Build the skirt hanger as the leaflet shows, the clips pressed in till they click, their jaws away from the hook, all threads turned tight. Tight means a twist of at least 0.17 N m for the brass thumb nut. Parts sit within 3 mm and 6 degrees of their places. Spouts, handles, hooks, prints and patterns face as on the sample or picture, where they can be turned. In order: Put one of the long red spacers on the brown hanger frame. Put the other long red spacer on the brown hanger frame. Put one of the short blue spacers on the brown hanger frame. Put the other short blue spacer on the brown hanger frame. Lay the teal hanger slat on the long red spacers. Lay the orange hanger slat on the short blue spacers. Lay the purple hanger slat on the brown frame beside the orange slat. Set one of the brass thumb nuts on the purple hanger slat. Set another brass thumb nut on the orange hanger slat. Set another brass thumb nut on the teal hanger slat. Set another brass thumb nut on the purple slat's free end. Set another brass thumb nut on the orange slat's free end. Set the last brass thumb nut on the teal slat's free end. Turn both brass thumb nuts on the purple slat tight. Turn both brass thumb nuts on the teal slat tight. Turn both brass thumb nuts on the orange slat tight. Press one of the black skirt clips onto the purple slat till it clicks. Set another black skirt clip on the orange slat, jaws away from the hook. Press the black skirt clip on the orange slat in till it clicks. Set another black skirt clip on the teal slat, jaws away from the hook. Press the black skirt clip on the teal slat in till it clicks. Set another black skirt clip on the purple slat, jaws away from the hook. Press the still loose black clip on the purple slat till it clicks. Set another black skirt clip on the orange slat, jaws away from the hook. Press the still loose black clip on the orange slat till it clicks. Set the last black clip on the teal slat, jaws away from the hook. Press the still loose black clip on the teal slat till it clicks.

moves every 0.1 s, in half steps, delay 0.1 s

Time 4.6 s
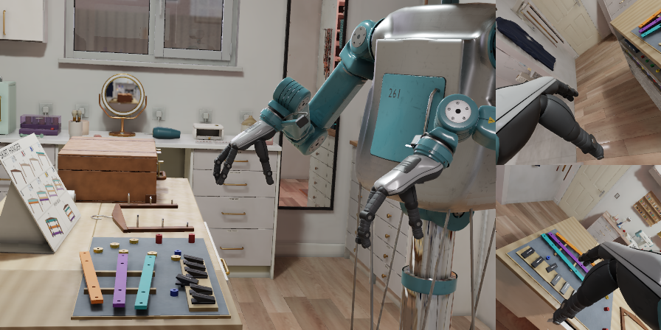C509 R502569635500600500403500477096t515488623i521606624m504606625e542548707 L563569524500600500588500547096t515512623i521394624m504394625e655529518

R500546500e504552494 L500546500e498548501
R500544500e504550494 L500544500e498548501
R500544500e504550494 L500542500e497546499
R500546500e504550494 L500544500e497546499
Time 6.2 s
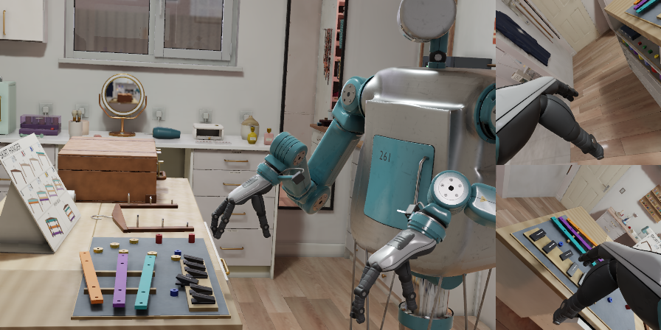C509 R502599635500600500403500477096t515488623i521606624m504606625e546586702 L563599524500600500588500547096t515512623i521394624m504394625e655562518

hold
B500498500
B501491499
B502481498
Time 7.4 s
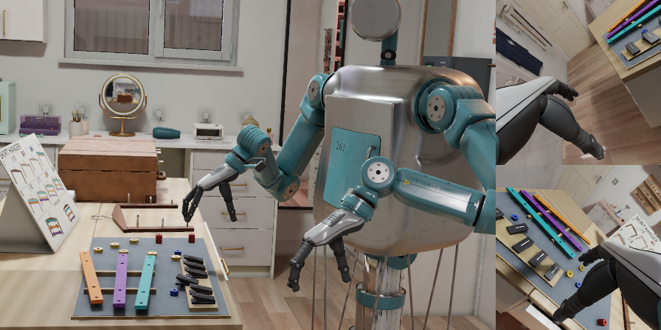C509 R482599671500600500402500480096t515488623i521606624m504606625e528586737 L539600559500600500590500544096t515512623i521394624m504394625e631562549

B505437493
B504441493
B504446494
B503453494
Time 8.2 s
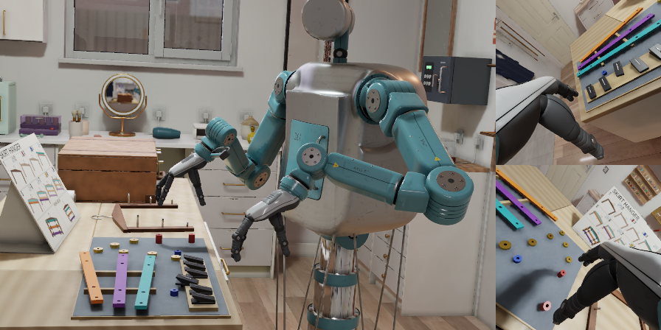C509 R459600715500600499401500483096t515488623i521606624m504606625e508586779 L512600601500600500591500541096t515512623i521394624m504394625e604562587

hold
hold
R500500500
hold
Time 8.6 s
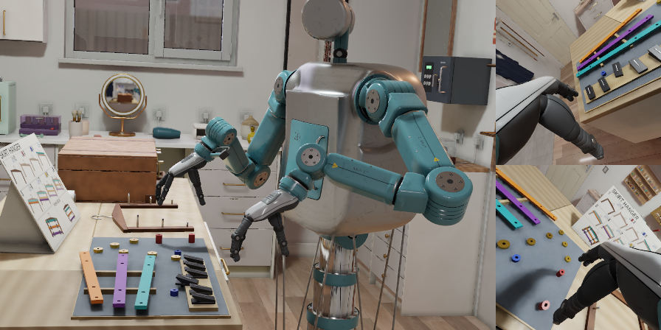C509 R459599716500600500401500483096t515488623i521606624m504606625e508586780 L512600601500600500591500540096t515512623i521394624m504394625e603562589

hold
hold
hold
hold
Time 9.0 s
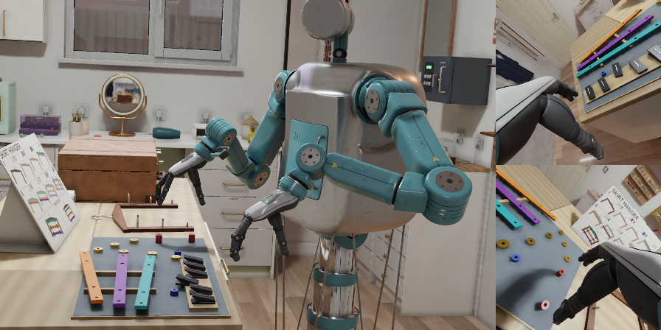C509 R459599716500600500401500484096t515488623i521606624m504606625e508586780 L512600602500600500591500540096t515512623i521394624m504394625e603562589

Ri501500500m501500500
Ri502500500m502500500
hold
hold
Ri501500500
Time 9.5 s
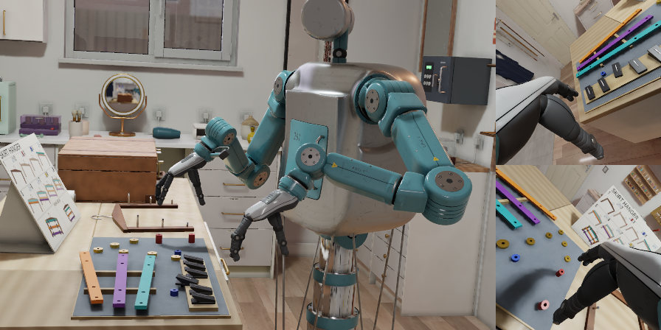C509 R459599716500600500401500484096t515488623i523605624m505606625e508586780 L512600602500600500591500540096t515512623i521394624m504394625e603562589

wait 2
R504506500500502500500t500502501i500494501m500497500
R511514502500506500500t500508501i500489501m500492500
R521530505500514500500t500512501i500486501m500488500
R530542506500520500500t500513501i500488500m500488500
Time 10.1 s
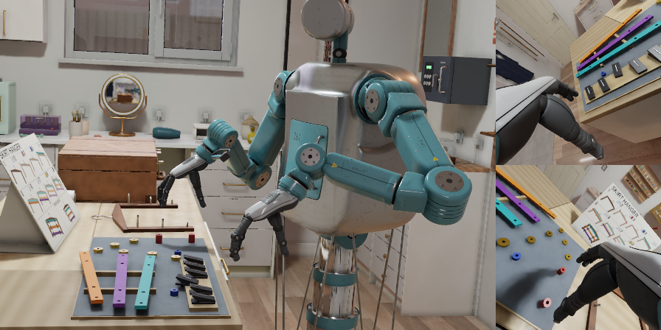C509 R460601717500600500401500485096t515490624i524599625m506603625e509587780 L512600602500600500591500540096t515512623i521394624m504394625e603562589

R533548507500520500500i500489500m500488500
R531546508500518500500t500505499i500489500m500488500
R521536505500512500500t500503498i500489500m501488500
R509524501502506499500t500507499i500489500m501488500
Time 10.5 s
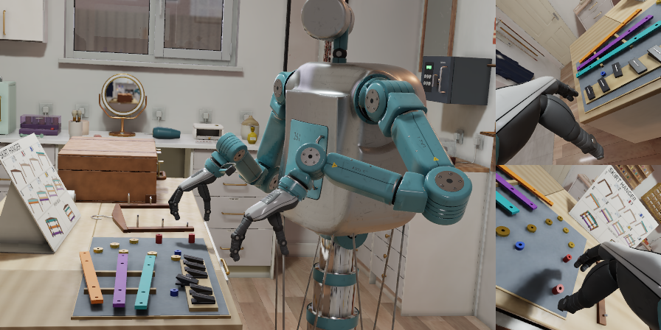C509 R467611718500600500400500500065t515504625i524582626m506586625e518589781 L512600602500600500591500540096t515512623i521394624m504394625e603562589

R503512501t500510500i500488500m500488500
R500504500500500500500t500511500i500495500m500488500
Rt500511500i500494500m500495500
Rt500511500m500495500
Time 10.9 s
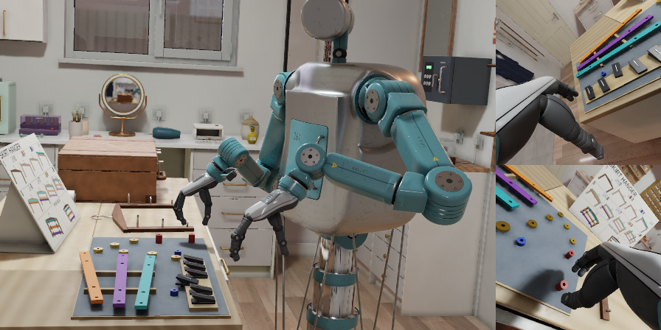C509 R467613718500600500400500502041t515515625i524571626m506571625e520590781 L512600602500600500591500540096t515512623i521394624m504394625e603562589

Rt500499500i500498500m500499500
Rt501512498i499492498m500491498
Rt500503500i500500499m500499500
R500504500t500505500i500501500
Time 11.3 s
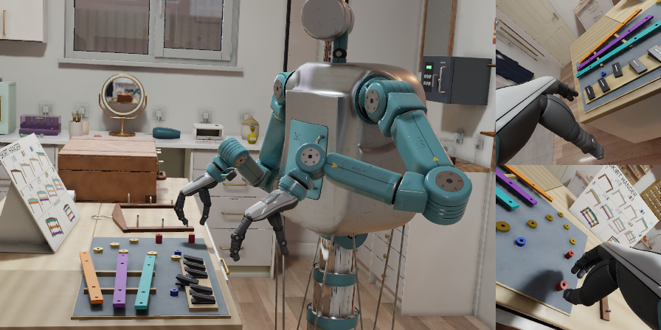C509 R467613718500600500400500502032t515520624i523567625m507567625e520590781 L512600602500600500591500540096t515512623i521394624m504394625e603562589

R499512498t500509498i500498500m500498499
R501522497t499501500i500501501m500501500
R500530496
R501532497m500503501
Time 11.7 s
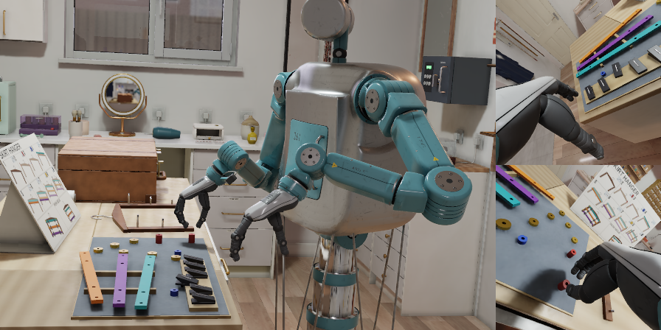C509 R467615718500600500400500501020t516530623i523565625m507565624e521590782 L512600602500600500591500540096t515512623i521394624m504394625e603562589

R500532500
R500526500t500499500
R500522500
R500514500e498498505
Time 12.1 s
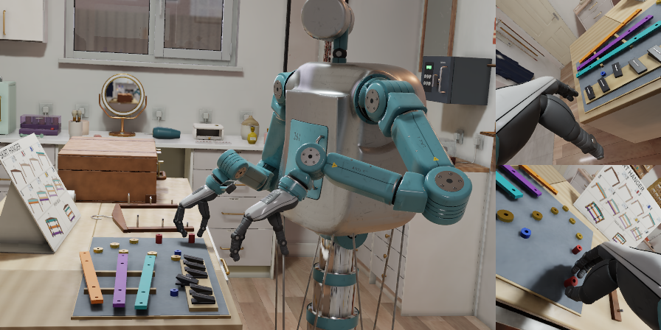C509 R467622718500600500400500501026t515526624i523567626m507568625e523590782 L512600602500600500591500540096t515512623i521394624m504394625e603562589

R500508500
hold
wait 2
Rt500504500i500494500m500495500
hold
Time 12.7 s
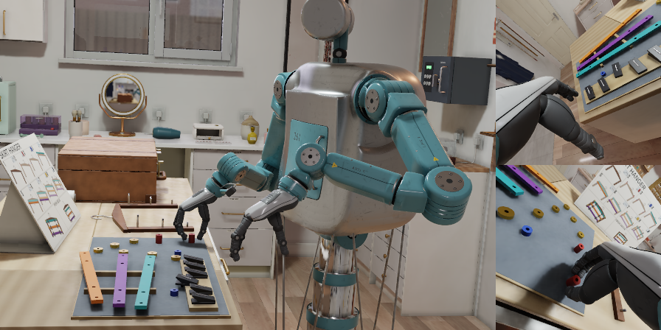C509 R467624718500600500400500501027t515526624i523567626m507568625e523590783 L512600602500600500591500540096t515512623i521394624m504394625e603562589

Rt500504500i500494500m500495500
Rt500504500i500494499m500495500
Ri500495500m500495500
Rt500503500m500495500
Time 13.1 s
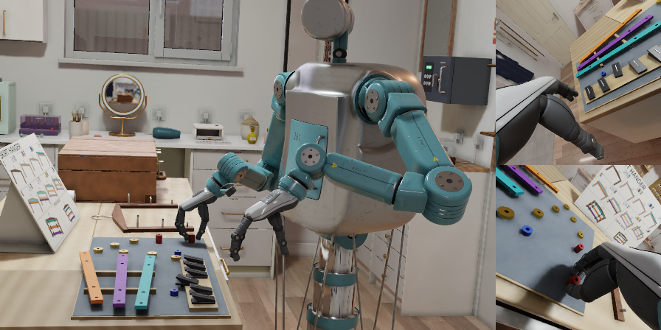C509 R467624718500600500400500501017t515530624i523561626m507563625e523590783 L512600602500600500591500540096t515512623i521394624m504394625e603562589

Rt500499500i501500500m500499500
Rt500504499i500499499m500499499
Rt501509498i499497498m500497498
Rt501511497i499496498m499496498
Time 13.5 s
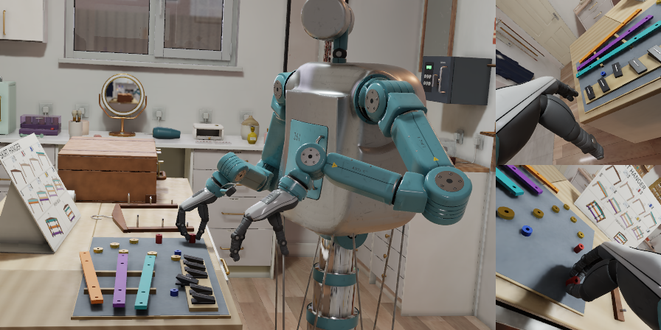C509 R467624718500600500400500501013t515531624i524557625m507559626e523590783 L512600602500600500591500540096t515512623i521394624m504394625e603562589

R500496500
R500488500i499495499m499494498
R500474500
R500460500
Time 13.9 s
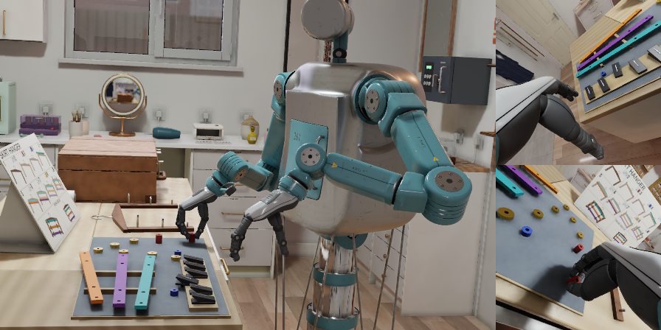C509 R467623718500600500400500501010t515533624i524557625m506559625e523590783 L512600602500600500591500540096t515512623i521394624m504394625e603562589

R500456500
R500466500
R498482501
R498492501
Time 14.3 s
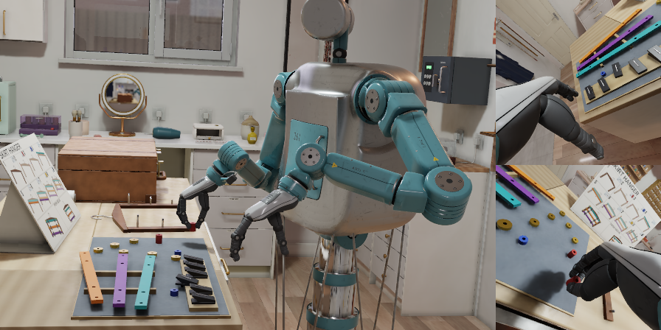C509 R467615718500600500400500501009t515533624i523556625m506559625e521590781 L512600602500600500591500540096t515512623i521394624m504394625e603562589

R500498500
hold
hold
hold
R500492500t499509498m500495498
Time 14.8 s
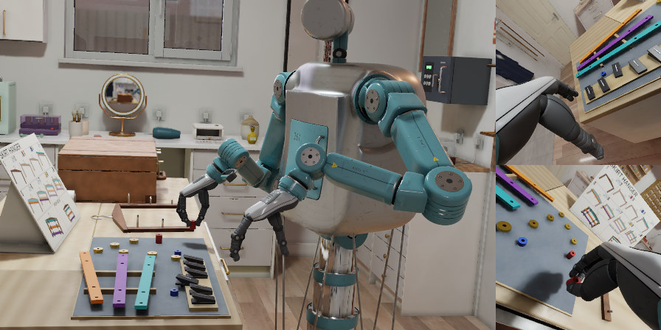C509 R467614718500600500400500502009t515533624i523556625m506559625e520590781 L512600602500600500591500540096t515512623i521394624m504394625e603562589

R498480501
R496468506500502500500
R493462515
R482468532500504500500
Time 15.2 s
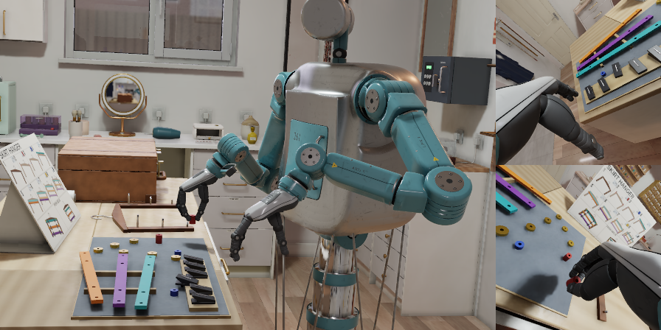C509 R467609718500600500400500502010t514533624i523556625m506559625e519590780 L512600602500600500591500540096t515512623i521394624m504394625e603562589

R470478550500508500500e487484533
R460490569500510500500e491478550
R453496584500512500500
R447498592502512499500
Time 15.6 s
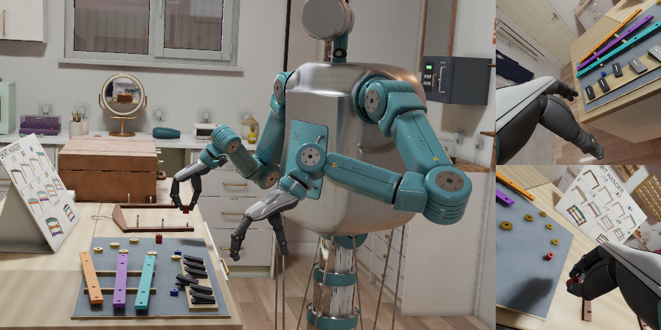C509 R461605728500600500400500507010t514533624i523556625m506559625e517587786 L512600602500600500591500540096t515512623i521394624m504394625e603562589

R444498596502514499500
R444498596501514502500
R445498598501514502500
R445498598500514500500
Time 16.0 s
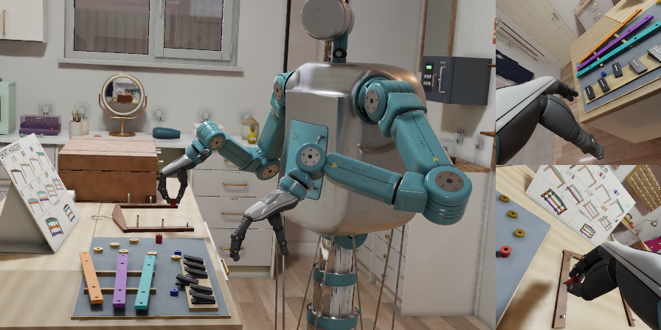C509 R449605750500600500402500517010t514533624i523556625m506559625e518581797 L512600602500600500591500540096t515512623i521394624m504394625e603562589

R444498596500514500500e500470539
R444498596501514502500
R446498595501512502500
R446498595500514500500
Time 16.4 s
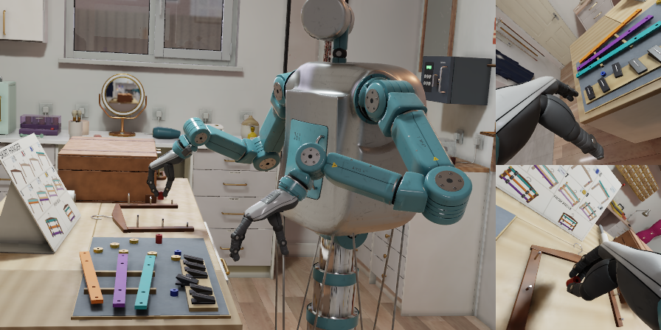C509 R438605767500600500403500526010t514533624i523556625m506559625e518575805 L512600602500600500591500540096t515512623i521394624m504394625e603562589

R444498596502514499500
R444498596503514501500
R444496596501514502500
R446496595501514502500
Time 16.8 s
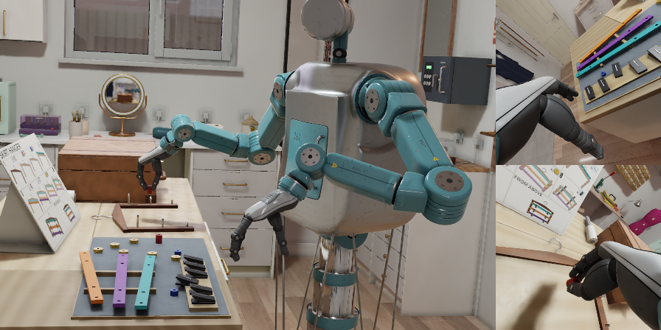C509 R427604787501600500406500535010t514533624i523556625m506559625e515571809 L512600602500600500591500540096t515512623i521394624m504394625e603562589

R444498596501512502500
R444498596500512500500e463470510
R445498593500514500500e458468507
R451498585503512501500
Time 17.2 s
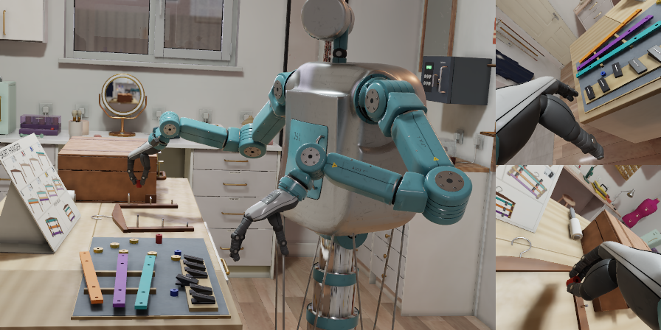C509 R415604807500600499410501543010t514533624i523556625m506559625e508566811 L512600602500600500591500540096t515512623i521394624m504394625e603562589

R459498573503510501500
R469504554500508500500
R478510538500506500500
R488516519
